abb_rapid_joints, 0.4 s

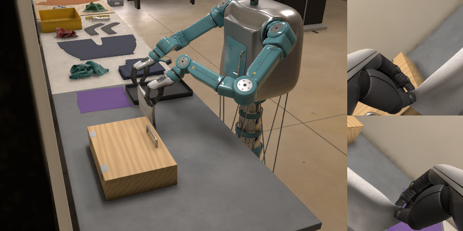R joints 57 23 -59 97 14 -80 59, 585 -99 999, 21 0 -98, 98 -2 21, 0, tips 16 42 123, 21 55 124, 4 53 124. L joints 56 28 -59 100 17 -77 58, 583 126 998, 21 -1 -98, -98 1 -21, 0, tips 16 -42 123, 21 -56 125, 4 -54 123. Torso joints 373. Base. Camera 991 1511 1736, -30 -82 -48, -94 34 0
T_ROB_R: MoveAbsJ [56.9,23.1,-59.4,97.4,14.0,-79.8,59.2], vmax, fine, tool0;
T_ROB_R: g_MoveTo 0.0;
T_ROB_R: Set_thumb [15.7,41.6,122.7];
T_ROB_R: Set_index [20.9,54.9,124.5];
T_ROB_R: Set_middle [4.0,52.7,123.8];
T_ROB_L: MoveAbsJ [56.4,28.5,-59.0,100.1,17.4,-76.6,57.6], vmax, fine, tool0;
T_ROB_L: g_MoveTo 0.0;
T_ROB_L: Set_thumb [15.6,-42.4,122.6];
T_ROB_L: Set_index [20.7,-56.1,124.6];
T_ROB_L: Set_middle [3.9,-53.8,122.8];
Set_torso [373.0];
Set_base [0.0,0.0,0.0];

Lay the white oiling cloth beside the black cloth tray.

T_ROB_R: MoveAbsJ [52.9,24.7,-60.8,100.8,9.4,-78.5,62.1], vmax, fine, tool0;
T_ROB_R: Set_thumb [16.8,53.8,117.8];
T_ROB_R: Set_index [20.2,44.9,120.5];
T_ROB_R: Set_middle [4.2,50.6,122.6];
T_ROB_L: MoveAbsJ [53.3,30.4,-61.6,103.4,12.6,-75.0,61.5], vmax, fine, tool0;
T_ROB_L: Set_thumb [17.0,-55.1,117.5];
T_ROB_L: Set_index [20.3,-46.4,121.0];
T_ROB_L: Set_middle [4.0,-52.9,122.3];
